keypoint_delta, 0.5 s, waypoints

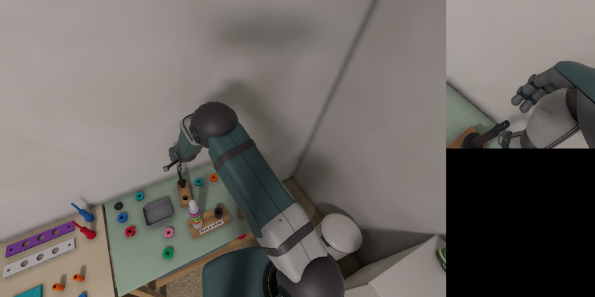R -210 828 569, -6 100 -4, -49 0 87, 38, tips 15 21 124, 24 73 125, 7 74 125. Base. Camera 1055, 0 78 63, 100 0 0

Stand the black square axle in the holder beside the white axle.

R502560498496501493495500503t500500500i500500500m500500500 B500500500
